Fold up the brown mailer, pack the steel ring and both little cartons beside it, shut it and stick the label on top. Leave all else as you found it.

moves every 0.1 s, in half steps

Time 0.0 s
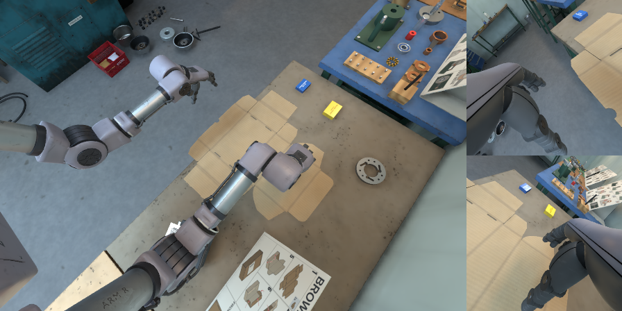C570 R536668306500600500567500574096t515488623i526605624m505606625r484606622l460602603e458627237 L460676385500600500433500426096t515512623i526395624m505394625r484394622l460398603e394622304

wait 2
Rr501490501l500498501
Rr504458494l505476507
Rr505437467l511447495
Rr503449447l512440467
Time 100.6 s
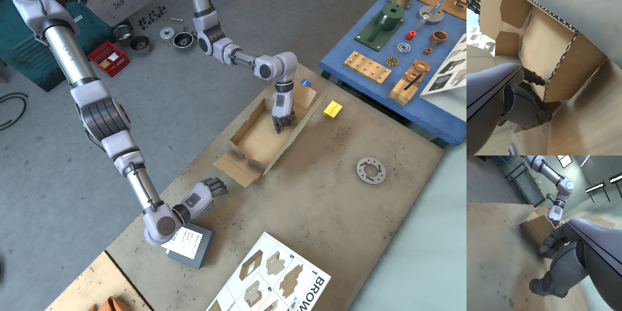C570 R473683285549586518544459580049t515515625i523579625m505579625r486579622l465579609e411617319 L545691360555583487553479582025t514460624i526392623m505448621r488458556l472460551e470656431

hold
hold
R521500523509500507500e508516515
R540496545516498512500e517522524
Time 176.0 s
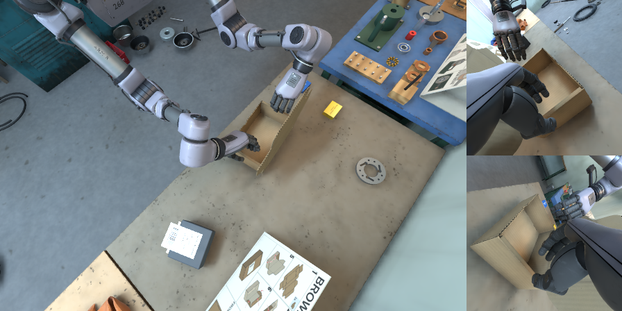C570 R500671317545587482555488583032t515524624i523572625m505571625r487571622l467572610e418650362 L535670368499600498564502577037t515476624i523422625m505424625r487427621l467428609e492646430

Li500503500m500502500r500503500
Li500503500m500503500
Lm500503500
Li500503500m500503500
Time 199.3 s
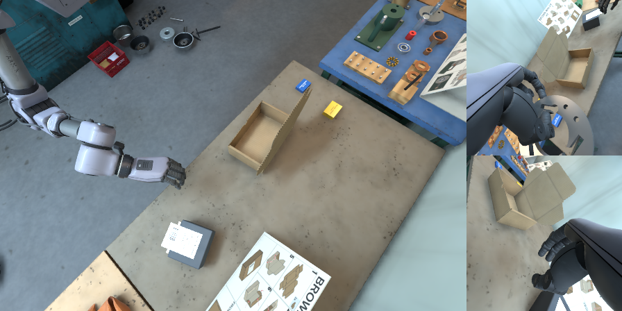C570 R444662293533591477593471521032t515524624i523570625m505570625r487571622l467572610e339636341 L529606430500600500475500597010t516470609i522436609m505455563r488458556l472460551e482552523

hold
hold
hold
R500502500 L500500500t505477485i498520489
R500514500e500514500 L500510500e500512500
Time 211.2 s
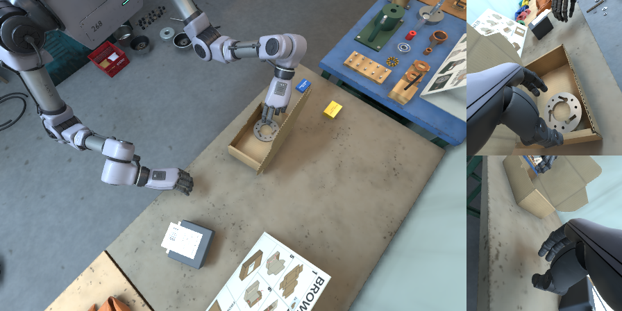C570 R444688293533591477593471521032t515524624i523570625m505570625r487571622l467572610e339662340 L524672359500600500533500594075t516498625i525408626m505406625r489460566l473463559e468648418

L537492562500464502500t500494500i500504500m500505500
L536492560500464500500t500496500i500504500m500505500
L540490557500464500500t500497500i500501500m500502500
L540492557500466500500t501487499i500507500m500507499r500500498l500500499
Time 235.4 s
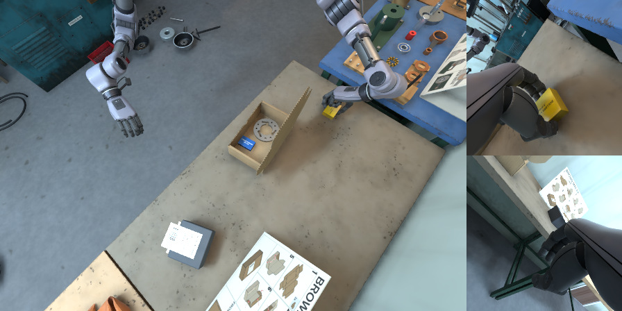C570 R391688351499591460569471433032t515524624i523570625m505570625r487571622l467572610e374662465 L594696375483597481575501434043t516481624i523422625m505423625r489459561l473462556e587634437

Lr500500497l500500498
hold
Li500508499r500499497l500499498
hold
hold
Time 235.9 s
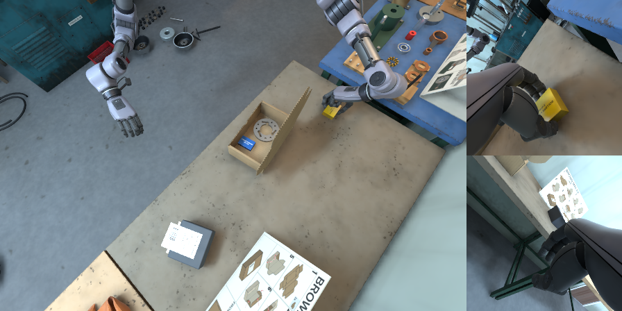C570 R391688351499591460569471433032t515524624i523570625m505570625r487571622l467572610e374662465 L594696375483597481575501434043t516481624i523422625m505424625r488459557l473461553e587634437

L500494500t500482496r500499499l500499498
L500482500500500500500
L500474500
L502468500
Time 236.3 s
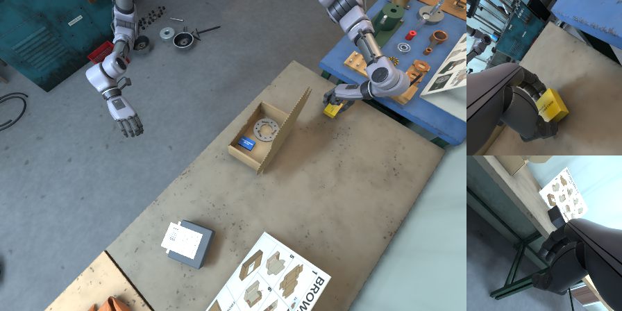C570 R391688351499591460569471433032t515524624i523570625m505570625r487571622l467572610e374662465 L594692375483597481575500434043t515481624i523423625m505424625r488458556l472461551e589632438

L500442500
L500412500
L502396500
L502402500
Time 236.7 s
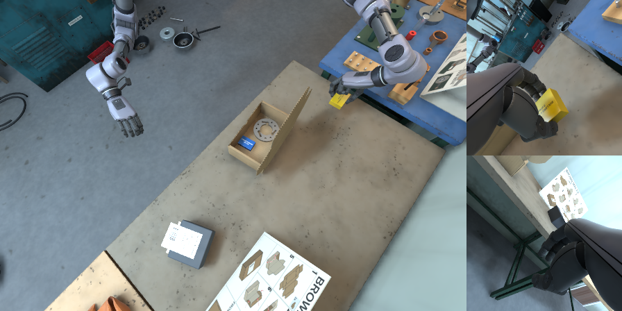C570 R391688351499591460569471433032t515524624i523570625m505570625r487571622l467572610e374662465 L594673375483597481575500434042t515481624i523423625m505424625r488458556l472461551e596620441

L500438500
hold
L498498500
hold
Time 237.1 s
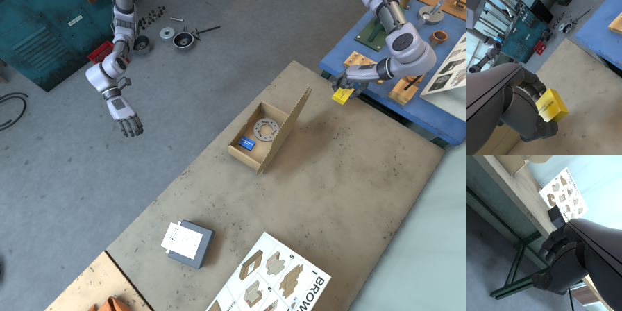C570 R391688351499591460569471433032t515524624i523570625m505570625r487571622l467572610e374662465 L594668375483597481575500434042t515481624i523423625m505424625r488458556l472461551e599613442

L494500501
L459502508500496500500
L420504517500490500500
L400506521500488500500
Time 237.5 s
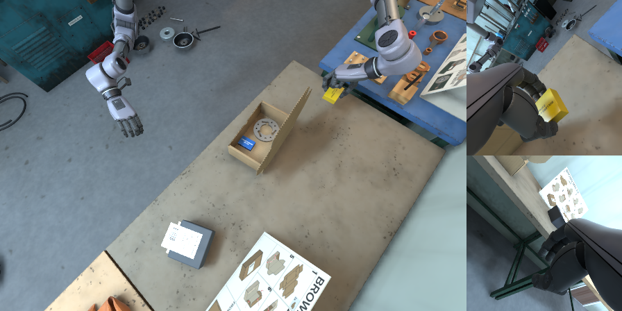C570 R391688351499591460569471433032t515524624i523570625m505570625r487571622l467572610e374662465 L585669376484597480577500437042t515481624i523423625m505424625r488458556l472461551e601608445

L394506522500486502500
L394504520500486502500
L395502518500484502500
L397500516498482502500
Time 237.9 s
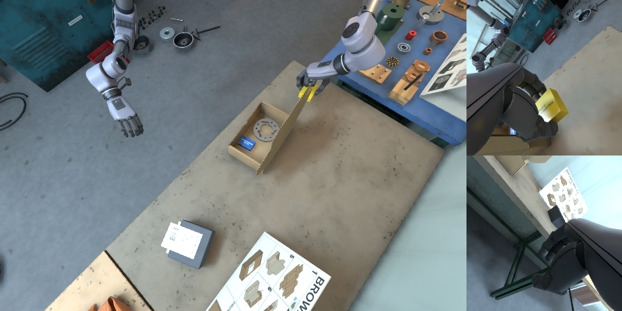C570 R391688351499591460569471433032t515524624i523570625m505570625r487571622l467572610e374662465 L560670381487597479585500447042t515481624i523423625m505424625r488458556l472461551e605594447

L395498514498480502500
L394496510500478502500
L394496506500474502500
L399492499498470502500
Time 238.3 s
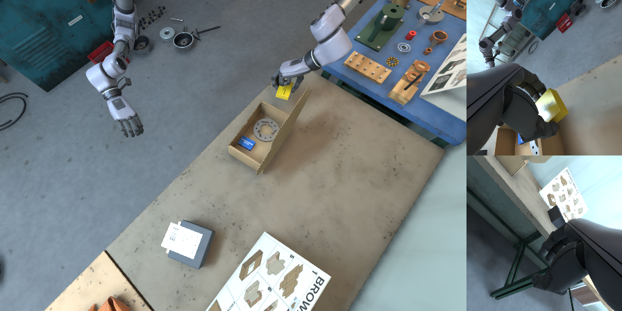C570 R391688351499591460569471433032t515524624i523570625m505570625r487571622l467572610e374662465 L538669383491597477593500463042t515481624i523423625m505424625r488458556l472461551e603604450

L410488492498466502500
L423486484498464502500
L441488478500464500500
L456486470500464500500
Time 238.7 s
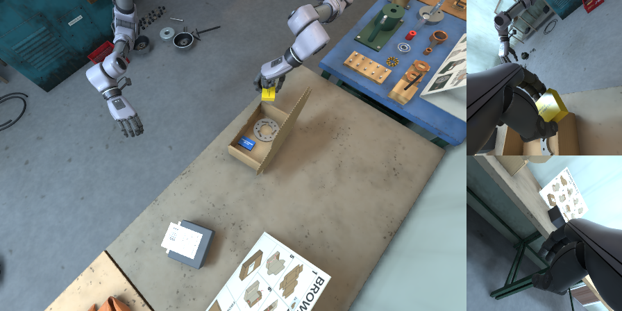C570 R391688351499591460569471433032t515524624i523570625m505570625r487571622l467572610e374662465 L524666379496597475599501486042t515481624i523423625m505424625r488458556l472461551e587637454

L467486464500464500500
L478488459500464500500
L486490455500464498500
L492492453500464498500
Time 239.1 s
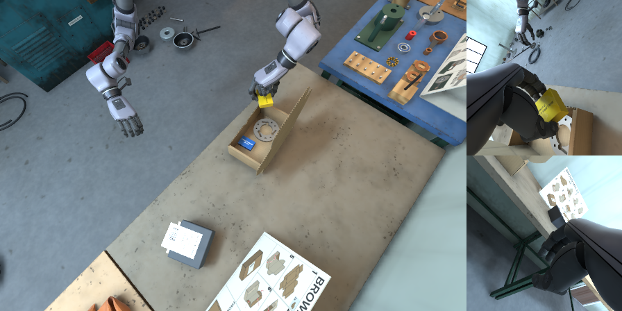C570 R391688351499591460569471433032t515524624i523570625m505570625r487571622l467572610e374662465 L518663369503597475599501516042t515481624i523423625m505424625r488458556l472461551e564657449

L495494448500464498500
L499498446500466498500
L500500441500464498500
L500502437500464498500
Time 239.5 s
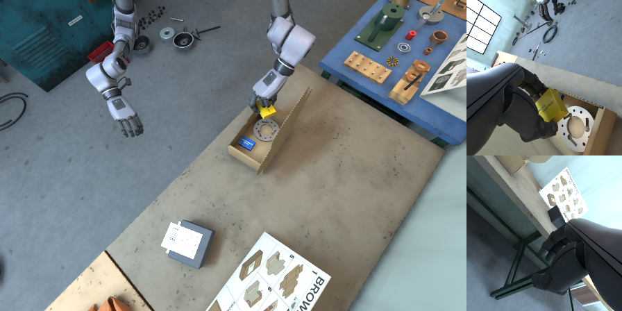C570 R391688351499591460569471433032t515524624i523570625m505570625r487571622l467572610e374662465 L518663357510597477591501542042t515481624i523423625m505424625r488458556l472461551e542665440

L499506436500464498500
L499508434498466498500
L499512432498466498500
L497516430500464498500
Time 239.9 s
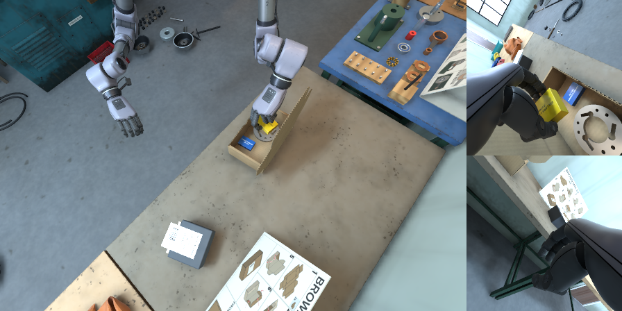C570 R391688351499591460569471433032t515524624i523570625m505570625r487571622l467572610e374662465 L518665343515597481576501565042t515481624i523423625m505424625r488458556l472461551e523666430

L494518428499464496500
L490522427497466496500
L487524431497468496500
L492516457498480498500
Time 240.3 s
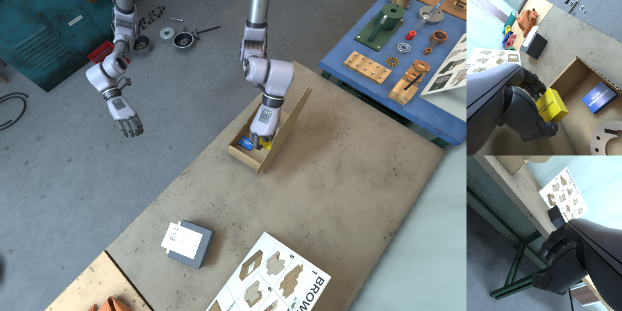C570 R391688351499591459569471433032t515524624i523570625m505570625r487571622l467572610e374662465 L516669328520597486558500582042t515481624i523423625m505424625r488458556l472461551e509662421

L498506484
hold
Lt502481496i500506499r500499499l500499500
L502500498500500498500
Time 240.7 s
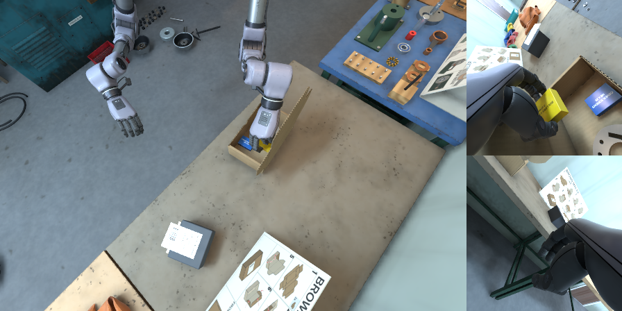C570 R391688351499591460569471433032t515524624i523570625m505570625r487571622l467572610e374662465 L516670328520597485557501582042t515481624i523423625m505424625r488457556l472460551e508662421

L502500498
L502522500
L502562500500498498500
L502590500
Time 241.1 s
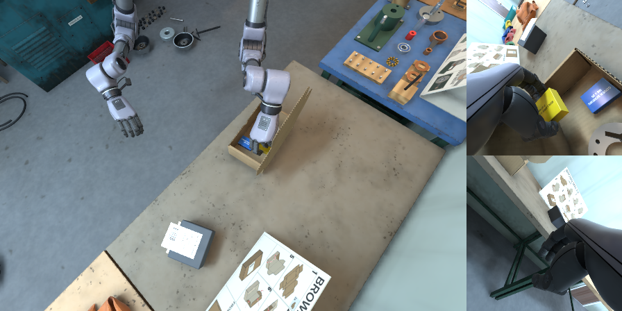C570 R391688351499591460569471433032t515524624i523570625m505570625r487571622l467572610e374662465 L516678327522597486556500583042t515481624i523423625m505424625r488457555l472460551e508663423

L502598500
L502580500
L502548500
L500528500
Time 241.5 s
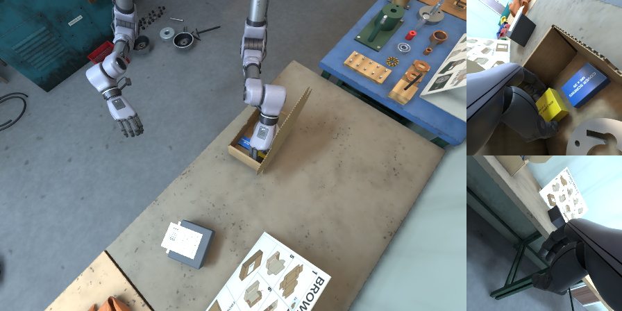C570 R391688351499591460569471433032t515524624i523570625m505570625r487571622l467572610e374662465 L517693327522597486556500583042t516481624i523423625m505424625r488457555l472460551e510665429

L500520500
L500514500
hold
hold
L500500500
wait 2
Lt500480496i500506500
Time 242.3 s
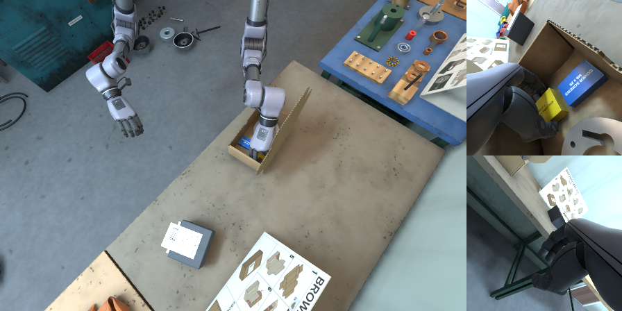C570 R391688351499591460569471433032t515524624i523570625m505570625r487571622l467572610e374662465 L516695327522597485556500583042t516482624i523423625m505424625r488457555l472460551e510665430

Lt500488498i500503500m500508498
L500502500t500498500i500501500m500501500
L498504500t501500500i500499500m500499500
L498506500500502500500t501500500
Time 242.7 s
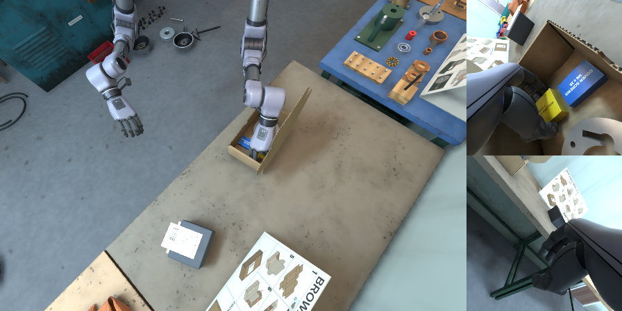C570 R391688351499591460569471433032t515524624i523570625m505570625r487571622l467572610e374662465 L516695327522596485556500583045t515483624i523423625m505424625r488457555l472460551e510665430

L498500502t501500500i500498500m500499500
L498490502i500497500m500499500
L498478500t500503500i501495500m500496500
L500470498t499506500i500495500m500495500r500502504l500502503
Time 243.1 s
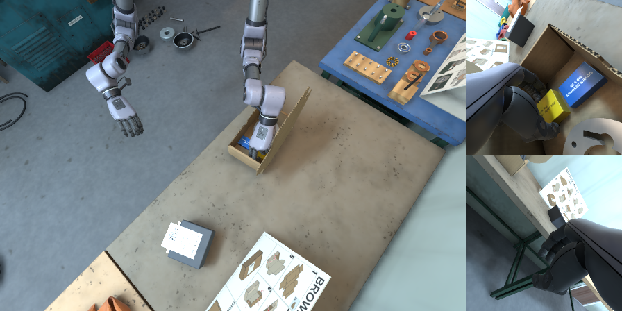C570 R391688351499591460569471433032t515524624i523570625m505570625r487571622l467572610e374662465 L516693327521597485557500582048t516485624i523420625m505422625r488457555l472460551e510665429

L500460498t499505500r500501505l501502505
L500442500i500499501m500497500r500501505l501502506
L500426500m500497500r500501506l500501505
L500420498i500501500m500499500
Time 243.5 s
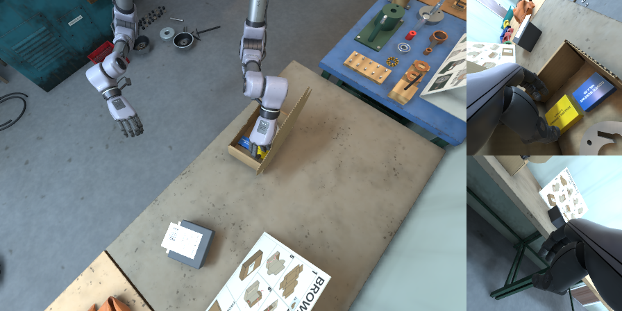C570 R391688351499591460569471433032t515524624i523570625m505570625r487571622l467572610e374662465 L516681327521596485557500582057t515489624i524417626m505417625r488459562l473462558e509664426

L500430498502500500500r500501504l500500502
L500462500
hold
hold
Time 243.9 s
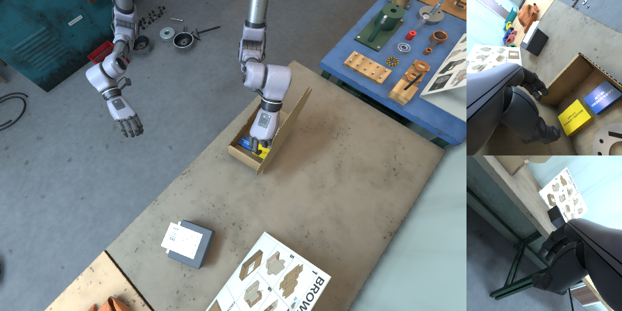C570 R391688351499591460569471433032t515524624i523570625m505570625r487571622l467572610e374662465 L516672327522597485557500582057t515490624i524418625m505417625r489460565l473462559e508662421

hold
Rt500499500i500501500
Rt500493502i501508502m500504501r500496498l500499500
Rt500481502i502520502m500515502r501482488l502489497 L500500500
Rt500472500i503529499m500527501r502471470l506471483
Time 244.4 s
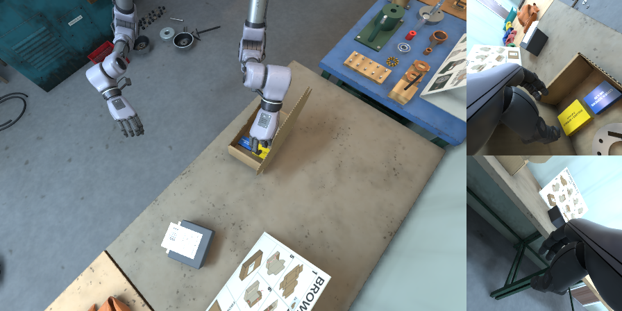C570 R391688351499591460569471433047t515516626i523579627m505576626r488564618l467569609e374662465 L516672327522597486557500582057t515490624i524418625m505417625r489460566l473462559e508662421

Rt500472497i503526497m500530499r501474453l506467464
Rm500521498r500488459l504479458
hold
Rr500501492l499501485
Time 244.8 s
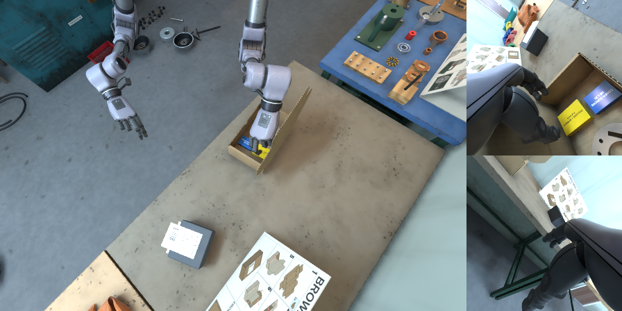C570 R391688351499591460569471433096t515489623i526605624m505605625r489540569l473536565e374662465 L516672327522597486557500582057t515490624i524418625m505417625r489460566l473462559e508662421

Rm500501500r500500497
R503496490501502496500t500507501i500498501m500497500 L493492495498500502500t500497500i500503500m500503500
R510486466508506483500t500511501i499494501m500493500 L478472485497498506500t500495500i500505500m500505500
R515478446512508472500t500513501i499491501m500490500 L464454473495498511500t500495500m500505500
